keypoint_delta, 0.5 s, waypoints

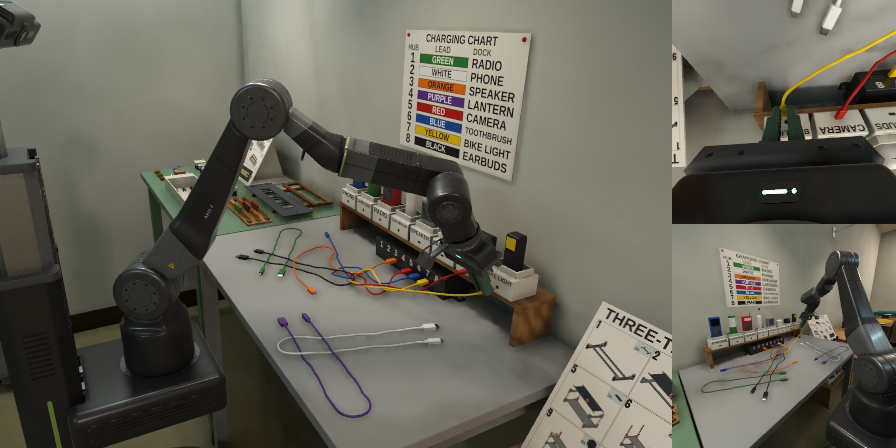R 299 488 941, 43 87 23, -47 0 88, 9. Base. Camera 610, 0 36 93, 100 -1 0

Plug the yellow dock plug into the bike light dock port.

R511501507501497510510497494 B500500500
